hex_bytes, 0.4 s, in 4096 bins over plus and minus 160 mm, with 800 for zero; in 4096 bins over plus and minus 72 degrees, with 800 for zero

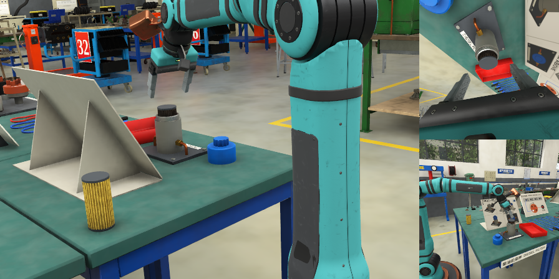R -122 240 1330, -24 88 40, -86 0 -51, 90. Base. Camera 423, -2 28 96, 100 6 0

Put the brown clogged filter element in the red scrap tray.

8077FE80D8107F68122EF800800800
